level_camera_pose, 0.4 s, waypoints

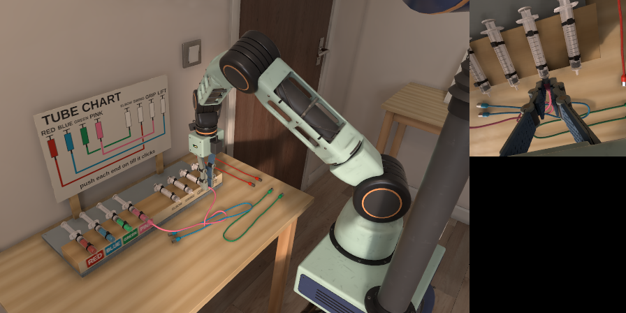R -59 705 956, 1 100 -3, 64 1 77, 10. Base. Camera 781, 2 53 85, 100 -4 0
R485676489501600497564501577010 B500500500

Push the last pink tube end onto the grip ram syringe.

R484676490500600499564501577000
